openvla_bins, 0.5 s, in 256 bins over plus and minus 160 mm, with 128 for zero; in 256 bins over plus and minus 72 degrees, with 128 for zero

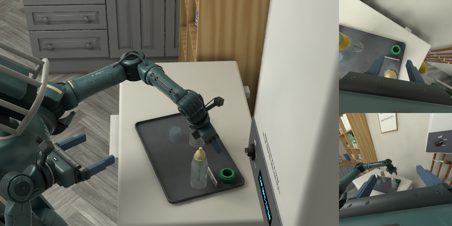R -180 88 1356, 76 -36 54, 65 40 -64, 110. L 145 97 1821, 41 58 71, 36 61 -71, 60. Base. Camera 1443, 1 -76 -65

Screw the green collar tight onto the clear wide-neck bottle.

128 128 128 128 128 128 255 165 179 184 115 106 154 156 128 128 128
